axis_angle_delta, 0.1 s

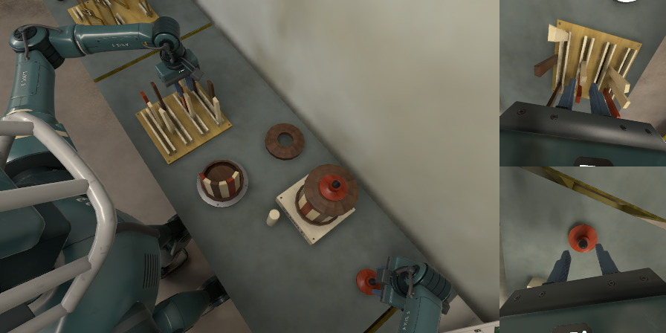R 548 -392 74, 0 0 -100, -84 -54 0, 47. L 420 382 169, 0 0 -100, -100 -1 0, 26. Base. Camera 256 -169 871, 24 30 -93, 81 -58 2

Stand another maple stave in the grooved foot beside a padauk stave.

left position: 0.0 0.0 -1.2; rotation: 0.03 0.12 0.99 0.4
